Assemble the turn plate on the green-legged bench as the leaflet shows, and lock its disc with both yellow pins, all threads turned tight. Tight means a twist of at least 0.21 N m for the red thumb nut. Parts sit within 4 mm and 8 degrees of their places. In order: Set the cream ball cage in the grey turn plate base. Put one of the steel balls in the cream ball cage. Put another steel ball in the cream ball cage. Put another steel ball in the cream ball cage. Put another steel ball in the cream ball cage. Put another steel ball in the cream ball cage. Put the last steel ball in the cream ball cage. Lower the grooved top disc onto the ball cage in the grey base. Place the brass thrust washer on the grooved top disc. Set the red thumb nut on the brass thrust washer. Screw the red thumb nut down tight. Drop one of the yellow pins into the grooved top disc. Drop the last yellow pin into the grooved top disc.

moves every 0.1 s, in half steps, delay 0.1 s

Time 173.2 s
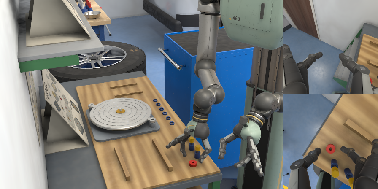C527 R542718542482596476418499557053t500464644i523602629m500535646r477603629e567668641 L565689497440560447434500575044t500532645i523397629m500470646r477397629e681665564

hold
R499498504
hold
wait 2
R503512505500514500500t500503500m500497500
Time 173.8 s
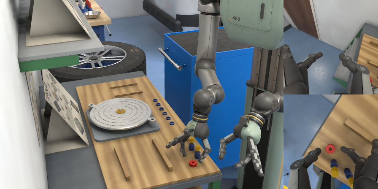C527 R542718543482596476418499557053t500464644i523602629m500535646r477603629e567668641 L565689497440560447434500575044t500532645i523397629m500470646r477397629e681665564

R504526507500528500500t500507500m500493500
R503528505500528500500t500510500m500490500
R502520502498518500500t500511500m500489500
R502510502500508500500t500511500m500489500
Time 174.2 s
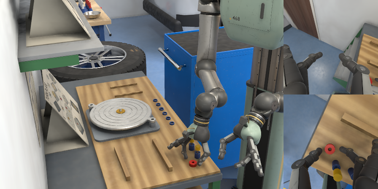C527 R543723543479596480428499570040t500470645i523602629m500528646r477603629e568667639 L565689497440560447434500575044t500532645i523397629m500470646r477397629e681665564

Rt500511500m500489500
Rt500502500i500500501m500497499r500499501
Rt500506497i500498502m500488495r500496503
Rt500512495i500495504m500478491r500494505
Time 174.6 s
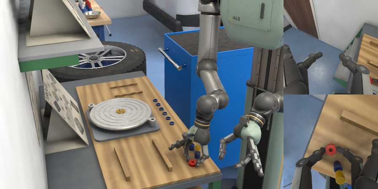C527 R543724543479596480430499572028t500477645i523603629m500523647r477602629e568667639 L565689497440560447434500575044t500532645i523397629m500470646r477397629e681665564

Rt500515494i500494505m500476490r500494505
Rt500517494i500494505m500476491r500494505
R500494502i500494505r500494505
R499478504i500494505r500493505
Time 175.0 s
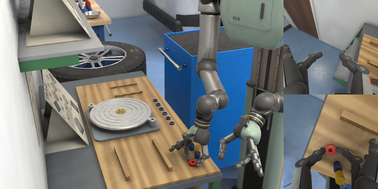C527 R543724543479596480430499571025t500477644i523597633m500520645r477596634e568667639 L565689497440560447434500575044t500532645i523397629m500470646r477397629e681665564

R494460509i500493505r500493505
R474452532498498500500i500493504
R453452557500494500500i500494504r500496503
R440460574500492500500i500494504
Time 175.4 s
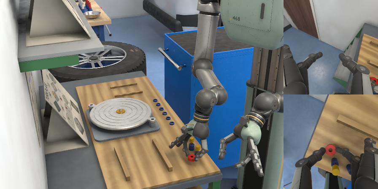C527 R539716548478595480429499571025t500477644i523588640m500520646r477589640e559668645 L565689497440560447434500575044t500532645i523397629m500470646r477397629e681665564

R434470582500492500500i500493504r500499500
R432482584500492500500i500496502r500501499
R430486584500490500500
R432488582500490500500i500499500
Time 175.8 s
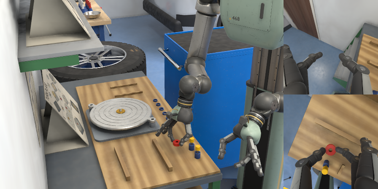C527 R524710565480596478425500566025t500477644i523582644m500520646r477585643e560669660 L565689497440560447434500575044t500532645i523397629m500470646r477397629e682665564

R434488582500492500500
R432490584502492502500i500497501
R432490584502492502500
R430490584500492502500i500497501
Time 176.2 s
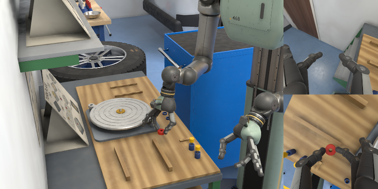C527 R511708580482596477421500561025t500477644i523581644m500520646r477584643e568670664 L565689497440560447434500575044t500532645i523397629m500470646r477397629e681665564

R432490584500492500500
R434490582500492500500
R430490584500492502500
R431490586502492502500
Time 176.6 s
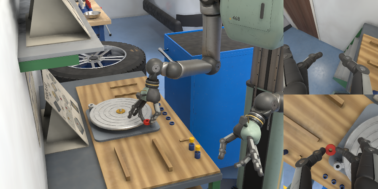C527 R494706600483595475417500555025t500477644i523578645m500520646r477584643e577670657 L565689497440560447434500575044t500532645i523397629m500470646r477397629e681665564

R432490584502492500500
R432492584500492500500
R432492584500492500500
R434494582500492502500
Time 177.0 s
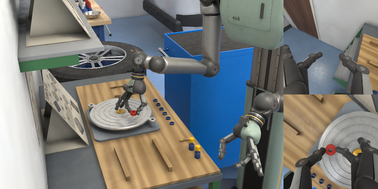C527 R481705616485596475414500550025t500477644i523578645m500520646r477584643e573670651 L565689497440560447434500575044t500532645i523397629m500470646r477397629e681665564

R438498575500492502500
R455504557500494500500
R471506539502496500500
R488504519
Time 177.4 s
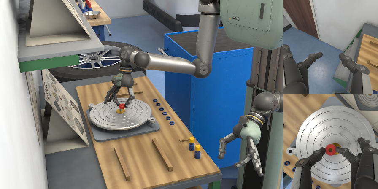C527 R467705632487595473411500545025t500477644i523578645m500520646r477584643e561668646 L564689497440560447434500575044t500532645i523397629m500470646r477397629e681665564

hold
hold
hold
hold
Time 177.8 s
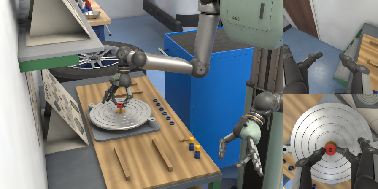C527 R466705634487596474410499544025t500477644i523578645m500520646r477584643e560668646 L565689497440560447434500575044t500532645i523397629m500470646r477397629e682665564

R500500502
hold
R502502502
R502510502
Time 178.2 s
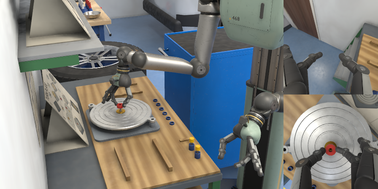C527 R466706634486596474410499545025t500477644i523578645m500520646r477584643e560668646 L565689497440560447434500575044t500532645i523397629m500470646r477397629e681665564

R502516502
R502518502
R502512500
hold
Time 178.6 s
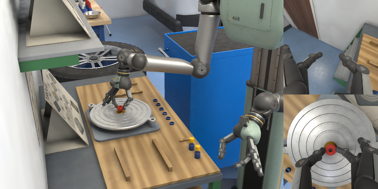C527 R466709634487596474410499545025t500477644i523578645m500520646r477584643e561668645 L565689497440560447434500575044t500532645i523397629m500470646r477397629e681665564

R500500502
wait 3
Rt500509497m500488496r500502499
R500498502t500501500m500499500r500501500
Rt500499500m500501500
hold
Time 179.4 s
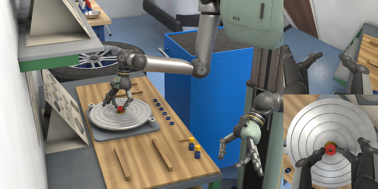C527 R466709634486596474410499545027t500476645i523578645m500521646r477585643e561668645 L565689497440560447434500575044t500532645i523397629m500470646r477397629e681665564

Rt500499500m500501500
Ri500502499m500501500
Rt500496500i500505498m500505500r500503498
R500498500t500495500
R500498500504496499500r500502499
R500496498509494496500t500498500i500508495r500507495
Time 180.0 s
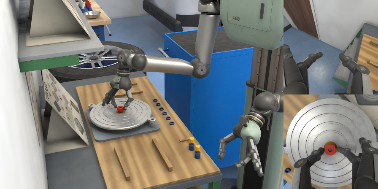C527 R466709634486596474410499545035t500473645i523581643m500525646r477586642e561668645 L565689497440560447434500575044t500532645i523397629m500470646r477397629e681665564

R500498498517490492500i500513492m500501500r500510492
R500498498523486491500i500513491r500507495
R500498498525484491500i500512492r500512490
R500498498525484491500i500509493m500501500
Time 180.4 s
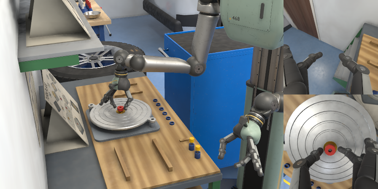C527 R466709634493599485407499538039t500470645i523592637m500527646r477592638e556668654 L565689497440560447434500575044t500532645i523397629m500470646r477397629e681665564

R502498500519488492500i500507495r500507494
R502498500511486494500r500507494
R502496500505452497500i500502498r500507494
R502498500502414500500r500504496
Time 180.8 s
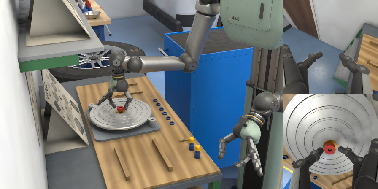C527 R466709634500600500403500522040t500470645i523602630m500528646r477599632e549667661 L565689497440560447434500575044t500532645i523397629m500470646r477397629e681665564

R502498500500398500500
R502498500500394500500
R502498500500394500500
R504498499500396500500
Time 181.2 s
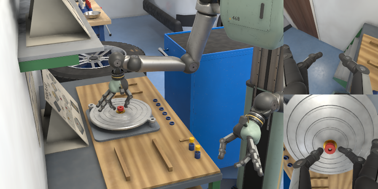C527 R466709633500600500414500449040t500470645i523602629m500528646r477602629e552667657 L565689497440560447434500575044t500532645i523397629m500470646r477397629e681665564

R504498501500396500500
R502500502500396500500
R502500502500396500500
R502498502500394500500
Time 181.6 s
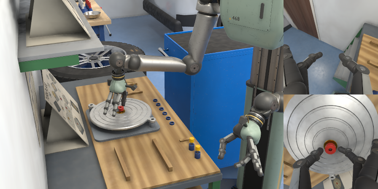C527 R466709633500600500466500406040t500470645i523602629m500528646r477602629e553667654 L565689497440560447434500575044t500532645i523397629m500470646r477397629e681665564

R502498502500394500500
R502498502500394500500
R502498502502396500500
R502500502502396500500
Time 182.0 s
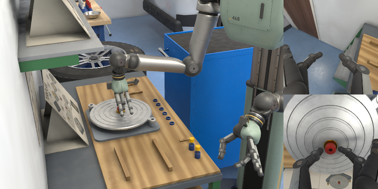C527 R466709633499600500544500410040t500470645i523602629m500528646r477602629e552667648 L565689497440560447434500575044t500532645i523397629m500470646r477397629e681665564

R502498502500394500500
R502498502500396500500
R502498500500394500500
R500498502500402500500
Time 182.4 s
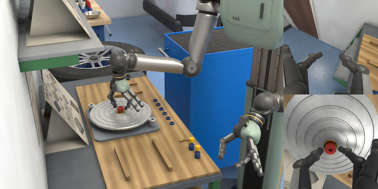C527 R467709634499600500598500478040t500470645i523602629m500528646r477602629e550665642 L565689497440560447434500575044t500532645i523397629m500470646r477397629e681665564

R500498502500440500500
hold
hold
R502498500500500500500
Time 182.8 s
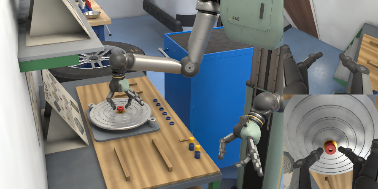C527 R466709634500600500599500515040t500470645i523602629m500528646r477602629e549664640 L565689497440560447434500575044t500532645i523397629m500470646r477397629e682665564

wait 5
R502498502
hold
hold
R504498499500466500500t500503500m500497500
R502498500500436500500t500507500m500494500
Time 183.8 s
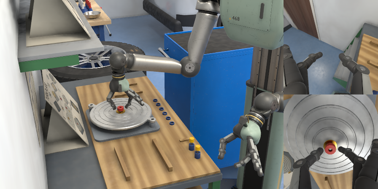C527 R467709634500600500598500518040t500470645i523602629m500528646r477602629e548664639 L565689497440560447434500575044t500532645i523397629m500470646r477397629e682665564

R500500500500452500500t500510500m500491500
R501500504500482500500t500511500m500489500
Rt500503499i500499501m500495499r500499501
Rt500507497i500496504m500489496r500497503
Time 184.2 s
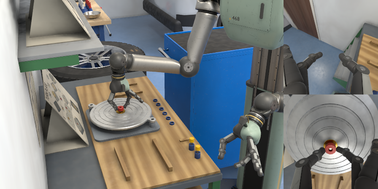C527 R466709633500600500589500545026t500477645i523602629m500521647r477602629e547663638 L565689497440560447434500575044t500532645i523397629m500470646r477397629e682665564

Rt500513495i500494505m500481492r500494505
Rt500514495i500494505m500481492r500494505
R502500502t500516494i500494505m500479492r500494505
R502500502500508500500i500494505m500480492r500494505
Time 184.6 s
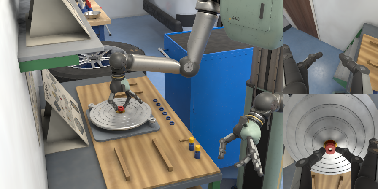C527 R467710634500600500589500545024t500477645i523597634m500519646r477597634e547663638 L565689497440560447434500575044t500532645i523397629m500470646r477397629e682665564

R502500502500544500500i500493505r500493505
R502500502500584500500r500493504
R502500502500602500500t500515495r500493504
R502500502500606500500i500496503r500493504
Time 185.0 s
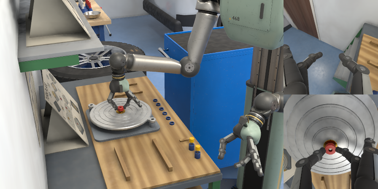C527 R467710633500600500600500504024t500478644i523589640m500519646r477589639e549664642 L565689497440560447434500575044t500532645i523397629m500470646r477397629e682665564

R503500503500608500500i500495503r500493504
R503500503500608500500i500496502r500493504
R502500502500608500500i500499500
R502500502500610500500i500499500r500496502
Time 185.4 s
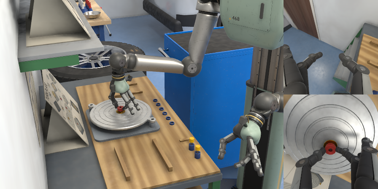C527 R466710633500600500573500432024t500478644i523585642m500519646r477582644e552666647 L565689497440560447434500575044t500532645i523397629m500470646r477397629e682665564

R503500503500608500500i500497502
R503500503500610500500
R502500502500606502500i500496502m500479492
R502500502500608502500i500499500r500499500
